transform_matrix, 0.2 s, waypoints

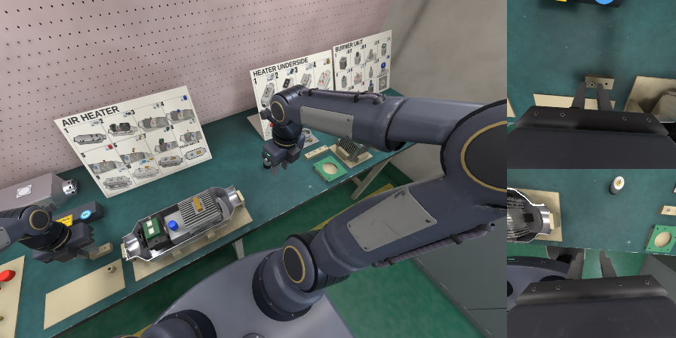R 311 -279 192, 0 0 -100, 16 -99 0, 30. L 414 319 42, 0 0 -100, 1 -100 0, 19. Base. Head -29 53. Camera 37 -36 672, 52 -29 -80, -49 -87 0
right matrix: 0.986 0.165 0.002 0.311 0.165 -0.986 -0.001 -0.279 0.002 0.001 -1.000 0.192; gripper: 0.030
left matrix: 1.000 0.008 -0.004 0.414 0.008 -1.000 0.001 0.319 -0.004 -0.001 -1.000 0.042; gripper: 0.019
base: 0.000 0.000 0.000
head: -0.507 0.930

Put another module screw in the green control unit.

right matrix: 0.986 0.165 0.002 0.311 0.165 -0.986 0.000 -0.279 0.002 0.000 -1.000 0.192
left matrix: 1.000 0.008 -0.002 0.413 0.008 -1.000 0.002 0.318 -0.002 -0.002 -1.000 0.036
